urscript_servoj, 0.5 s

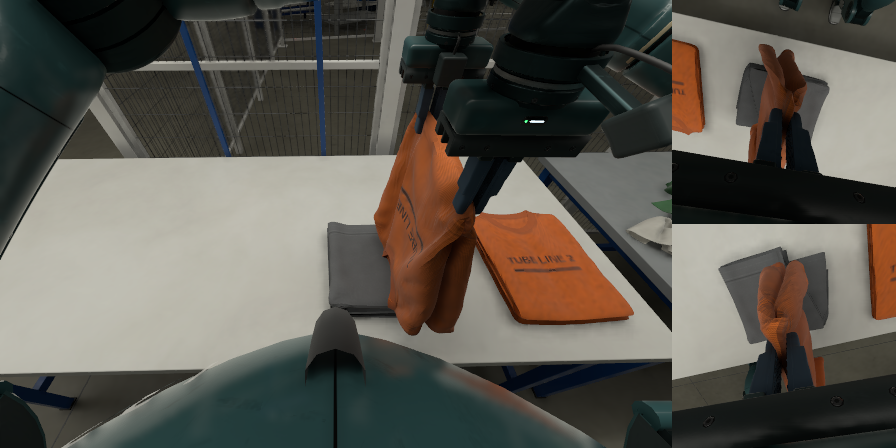R joints 101 29 -81 76 97 -105 -130, 528 -153 1206, 0 1 -100, -1 -100 -1, 8. L joints 117 -12 -87 80 117 -92 91, 324 -152 1221, 0 0 -100, 1 100 0, 6. Torso joints 496. Base. Head 0 48. Camera 108 -1 1423, 67 0 -74, 0 -100 0
servoj([1.7685, 0.4990, -1.4190, 1.3347, 1.6882, -1.8407, -2.2652]) # right
rq_move(238) # right
servoj([2.0503, -0.2011, -1.5261, 1.3875, 2.0373, -1.6046, 1.5959]) # left
rq_move(240) # left
set_torso([0.496])
set_base([0.000, 0.000, 0.0000])
set_head([-0.0017, 0.8388])

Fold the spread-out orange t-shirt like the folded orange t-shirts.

servoj([1.7694, 0.5001, -1.4184, 1.3376, 1.6887, -1.8414, -2.2641]) # right
rq_move(240) # right
servoj([2.0516, -0.2008, -1.5253, 1.3894, 2.0378, -1.6042, 1.5995]) # left
rq_move(246) # left
set_base([0.003, 0.088, 0.0001])
